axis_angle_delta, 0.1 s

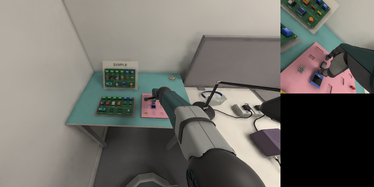R 94 667 32, -5 2 -100, 15 99 2, 23, tips 15 21 125, 15 73 125, 6 44 74. Base. Head 83 49. Camera -51 250 605, 7 65 -76, 99 -11 0

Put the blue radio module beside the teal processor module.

position: 0.0 0.0 -0.6; rotation: 0.13 -0.74 0.66 0.3; gripper: 2.2; thumb: 0.0 0.0 0.0; index: 0.0 0.0 0.0; middle: 0.0 0.0 -0.1
base: 0.0 0.0 0.0
head: 0.1 0.0
